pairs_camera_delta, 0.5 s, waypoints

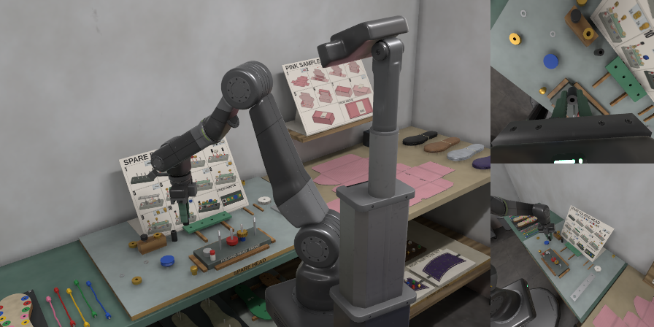R -189 167 1530, 6 92 39, 11 -40 91, 18. Base. Camera 1699, -7 -92 -39

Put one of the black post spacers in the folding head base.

position x=+95 y=-1 z=-15 rotation rx=+0.0 ry=+0.4 rz=+0.0 grip=-17 | base forward=+0 left=+0 turn_left=+0.0
